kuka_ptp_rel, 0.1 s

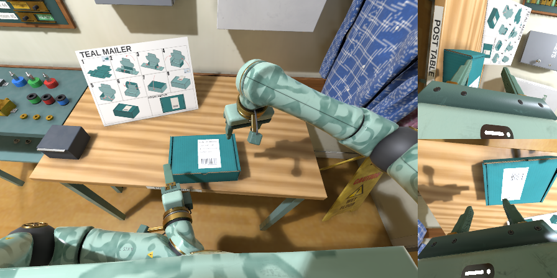R joints 57 28 -63 108 97 -126 100, 447 -114 1008, 17 2 -99, -18 98 -1, 66. L joints 29 22 -97 109 0 -136 58, 352 101 930, 94 24 -24, 25 0 97, 66. Torso joints 428. Base. Camera 111 -4 1455, 58 -3 -82, -5 -100 0

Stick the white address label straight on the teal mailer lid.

R: PTP_REL {A1 -0.03, A2 0.05, A3 0.03, A4 0.03, A5 -0.01, A6 0.03, A7 -0.05}
L: PTP_REL {A1 0.48, A2 4.51, A3 0.08, A4 4.14, A5 -0.54, A6 0.89, A7 -0.54}
L: GRIP(93.4)
